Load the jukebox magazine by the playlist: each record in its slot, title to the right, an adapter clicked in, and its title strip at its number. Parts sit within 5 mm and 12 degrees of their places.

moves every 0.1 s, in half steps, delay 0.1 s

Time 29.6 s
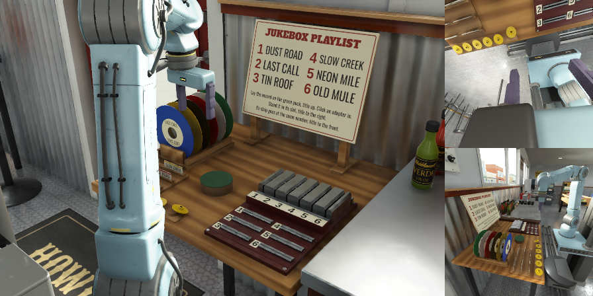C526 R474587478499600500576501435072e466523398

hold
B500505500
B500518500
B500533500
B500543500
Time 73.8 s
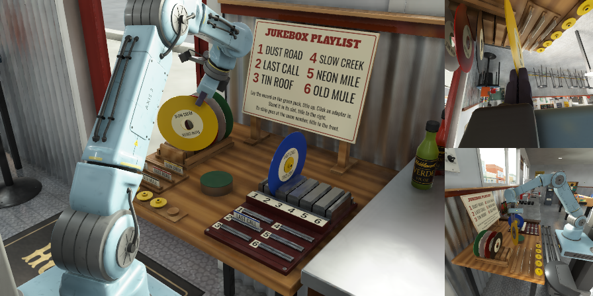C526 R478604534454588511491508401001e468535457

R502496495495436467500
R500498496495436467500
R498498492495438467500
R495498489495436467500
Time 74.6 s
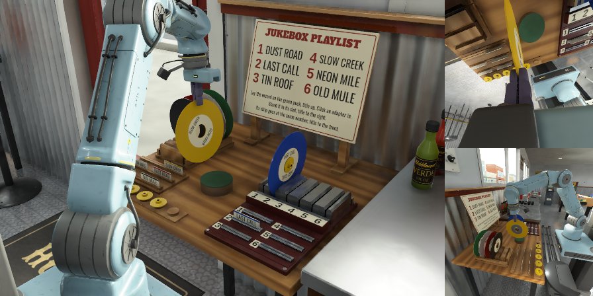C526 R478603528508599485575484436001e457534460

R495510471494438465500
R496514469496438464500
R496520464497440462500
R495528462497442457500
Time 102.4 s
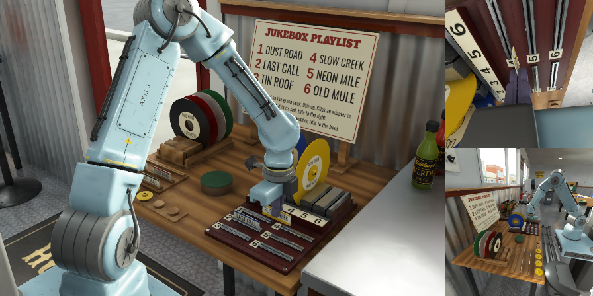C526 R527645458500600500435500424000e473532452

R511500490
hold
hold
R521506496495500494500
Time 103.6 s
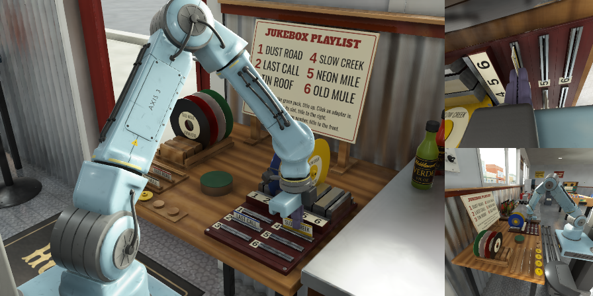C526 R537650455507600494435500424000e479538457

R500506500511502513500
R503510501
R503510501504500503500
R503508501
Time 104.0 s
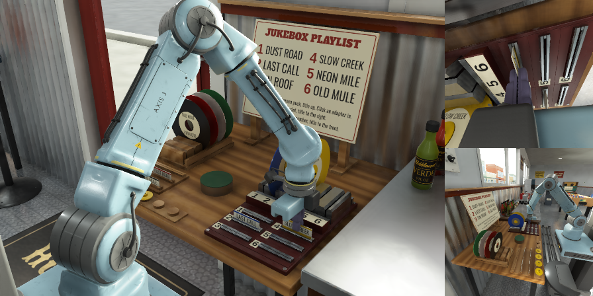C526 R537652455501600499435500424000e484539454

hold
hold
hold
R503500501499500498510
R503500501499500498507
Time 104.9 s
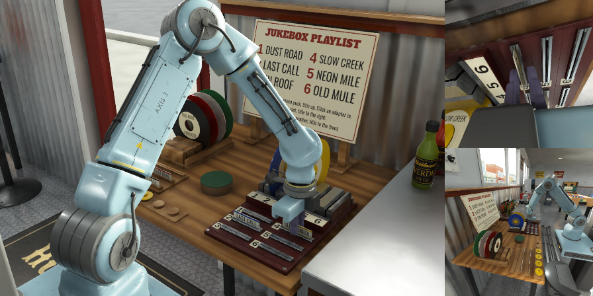C526 R537651455501600499435500424013e483538453

R488442512501500502509
R463460529504500504500
R435478550506500508500
R415478567507500510500
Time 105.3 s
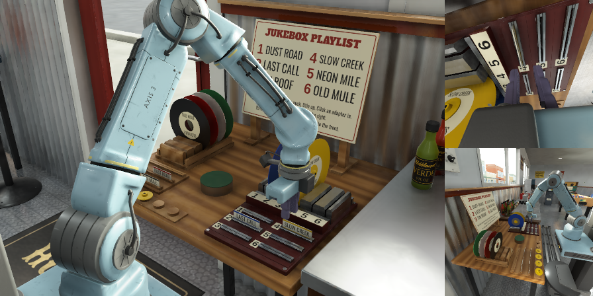C526 R532642460499600502435500424022e477534451

R405474574509500509500
R402472573510500511500
R401472576511500513500
R402472578511500513500
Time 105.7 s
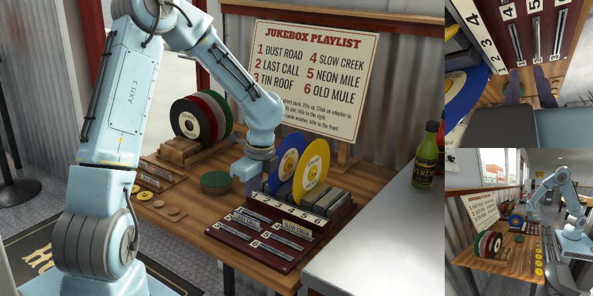C526 R508635477490599509435500424022e462527449

R406472580511500513500
R412472584512500514500
R416470591515500517500e470498504
R423468596519500520500
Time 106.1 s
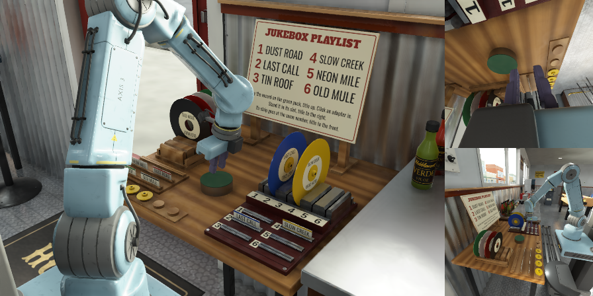C526 R490630493481597516435500424022e455525447

R431468604521500523500
R442466612525500528500
R451466613526500530500
R458464617528500533500
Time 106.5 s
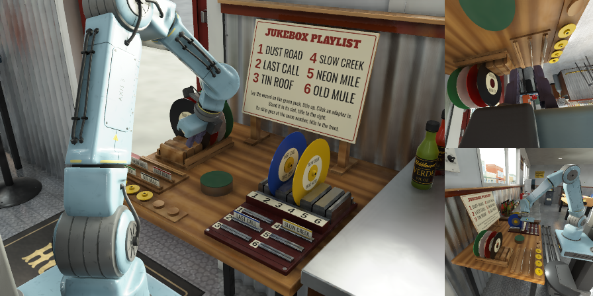C526 R475622516464588531435500424022e452527451

R467468608526500530500
R477472588523500524500
R485482555517500516500
R497492526
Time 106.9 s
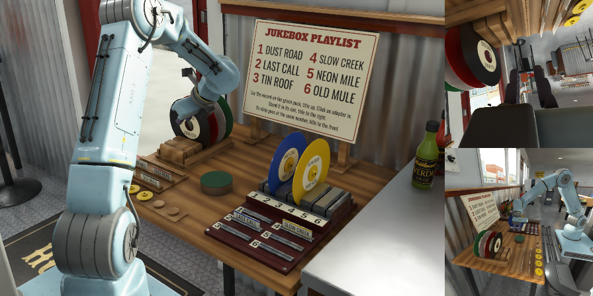C526 R468615538447572545435499424022e458533459

hold
hold
R502502499
hold
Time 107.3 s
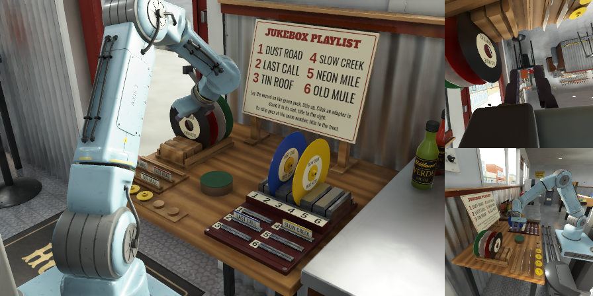C526 R468615539446571546435500424022e458534459

hold
R500502500
hold
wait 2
R521502525
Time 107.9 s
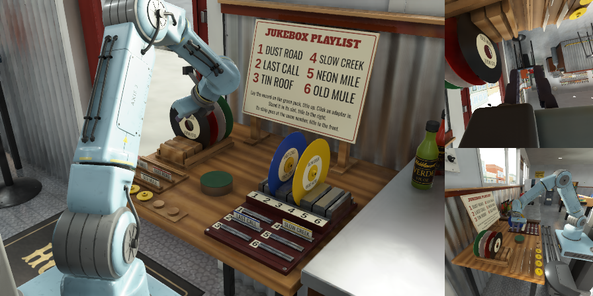C526 R468615539446571546435500424022e458534459

R544504552
R556506568
R554504569e529558550
R545504556e523552542
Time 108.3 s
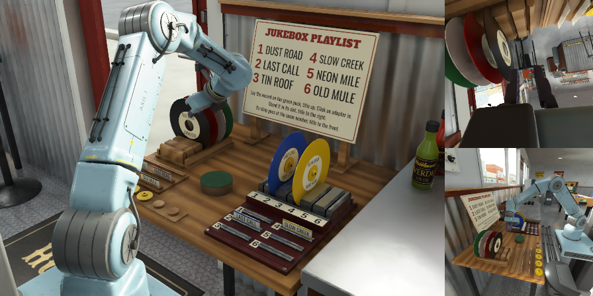C526 R478615552446571546435500424022e464544469

R533506544
R510512529
R487522520
R474524511
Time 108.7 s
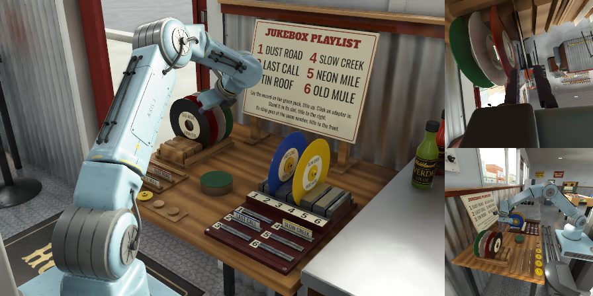C526 R482618559446571546435500424022e467551473

R475518504
R487510500
hold
hold
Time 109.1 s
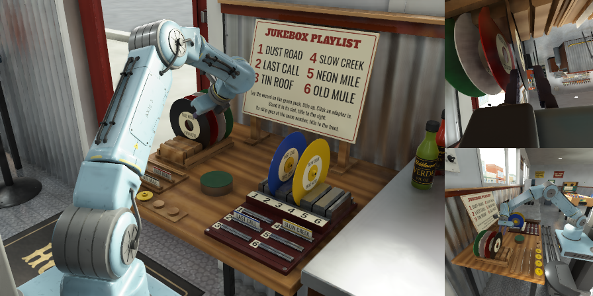C526 R478621560446571546435500424022e465551475

R500498500500500500478
hold
R500500500
hold
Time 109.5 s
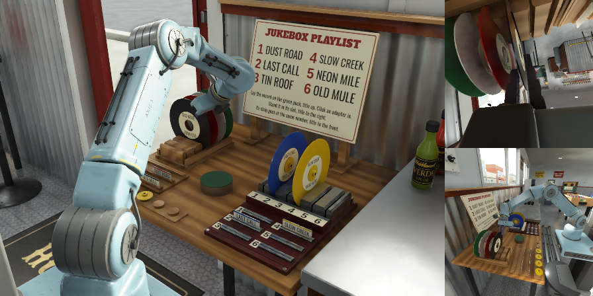C526 R478621560446571546435500424006e465551475

hold
hold
hold
hold
R500478500
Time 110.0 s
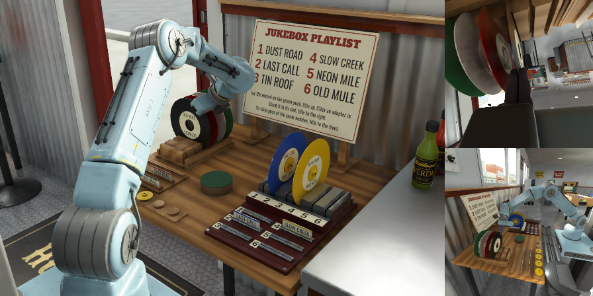C526 R478621560446571546435500424001e465551474

R500452500
R500434500
R500436496500498500500
R503456465499488494500
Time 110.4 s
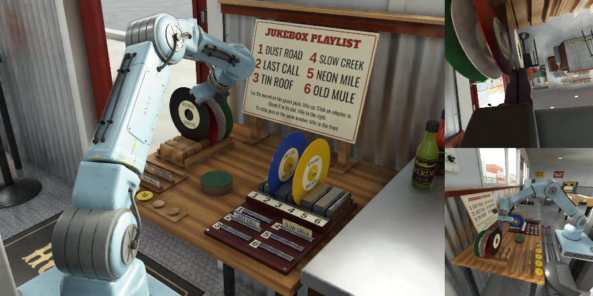C526 R478609559446571546435500424001e464547471

R506480432498476487500
R510490412497462481500
R513492409496448473500
R512490434494440470500
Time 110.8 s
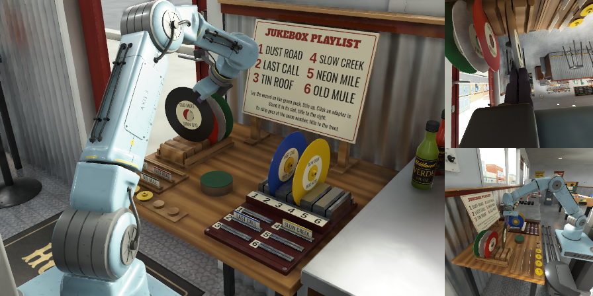C526 R479606545446577534453506412001e464540465

R510490462493436468500
R506494481493436468500
R504494489495436467500
R500494491495436467500
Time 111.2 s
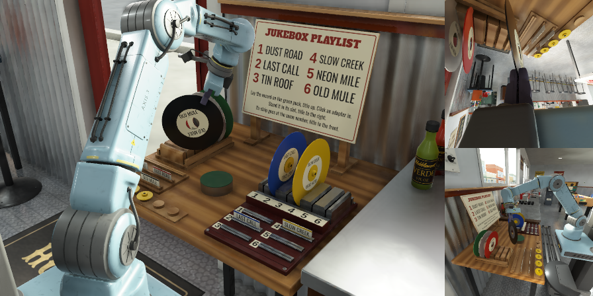C526 R481604536458590507501508400001e465539463

R497496490495436467500
R494498487495436467500
R495498485494436465500
R493500481494436465500
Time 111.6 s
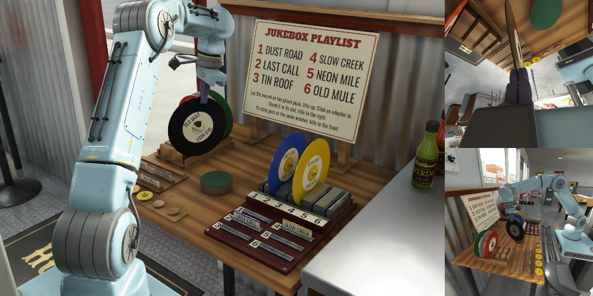C526 R481603534483598489548498412001e460540465

R491502478495436467500
R489504474495436467500
R492504470494436465500
R492510466494436465500
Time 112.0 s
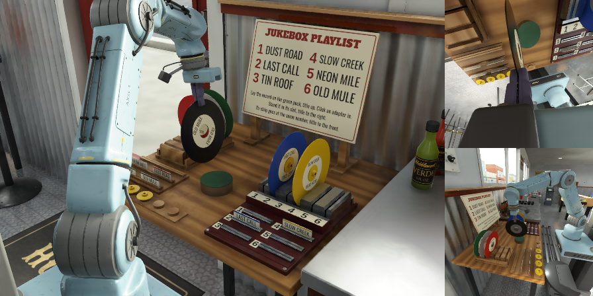C526 R479604528515598485580479444001e451535461

R492514462496436464500
R491520460497438462500
R491526460497442457500
R491536460497446454500e442482464
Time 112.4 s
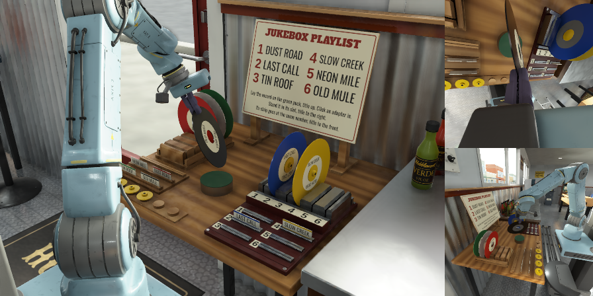C526 R478607520547588497587453485001e442527451

R488544459500448451500e434490475
R487550464504458453500
R488554470506468459500
R487556473507474461500e408540526
